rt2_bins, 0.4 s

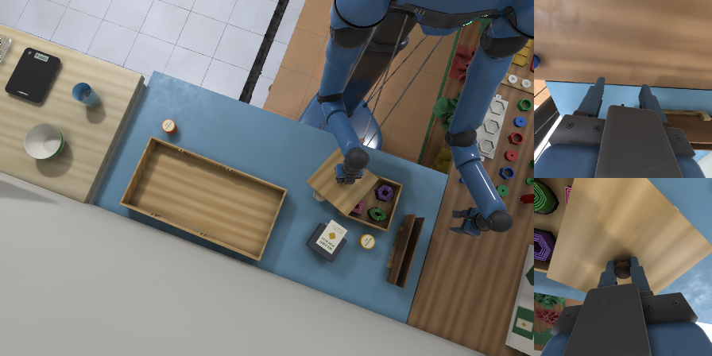R 442 -122 100, 16 3 -99, 10 -99 -2, 27. L 584 345 87, 0 0 -100, 91 -41 0, 60. Base. Camera 647 -421 1371, -15 -1 -99, -6 100 0

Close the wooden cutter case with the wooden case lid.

0 162 196 121 123 148 178 255 128 128 128 128 128 128 91 128 128 128
